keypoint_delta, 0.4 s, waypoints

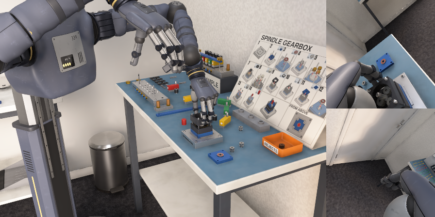R -25 192 729, 0 100 0, 87 0 -49, 96, tips 15 -12 123, 21 106 124, 4 106 125, -13 107 122, -28 104 102. L 107 487 1086, -1 100 0, -39 0 92, 51, tips 15 -12 125, 24 -78 125, 6 -78 125, -11 -42 56, -22 -42 51. Base. Camera 575, -2 38 92, 100 5 0

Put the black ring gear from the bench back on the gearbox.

R500500500 L499502500506499486494499512t501482498i499509498m500508498r500500500l500500500 B500500500
